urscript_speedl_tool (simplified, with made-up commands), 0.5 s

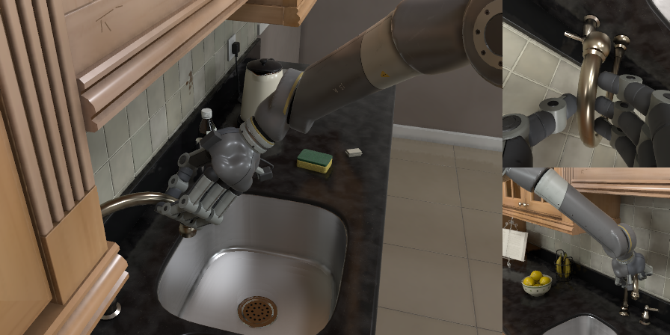R -124 519 714, -73 68 -5, 28 23 -93, 17, tips 0 -21 175, 30 21 178, 0 19 178, -30 20 178. Camera 1725, 1 53 85, 100 -1 0

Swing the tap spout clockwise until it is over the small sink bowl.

speedl(in_tool([-0.020, 0.148, -0.027, -0.02, 0.09, 0.55]), a=5)
rq_move(254)
set_thumb([0.000, 0.004, -0.003])
set_index([0.000, -0.004, -0.002])
set_middle([0.000, -0.005, -0.002])
set_ring([0.000, -0.002, 0.000])
